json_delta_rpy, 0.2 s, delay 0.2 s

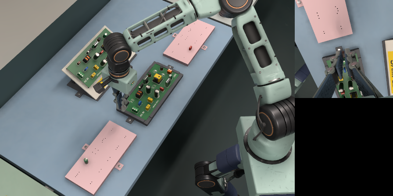R 493 -169 104, 1 0 -100, 83 -55 1, 7. Base. Camera 432 569 1158, -2 -59 -81, -100 4 0

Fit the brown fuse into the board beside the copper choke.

{"arm": {"position": {"x": -10.1, "y": -22.9, "z": -8.5}, "grip": 0.00}}
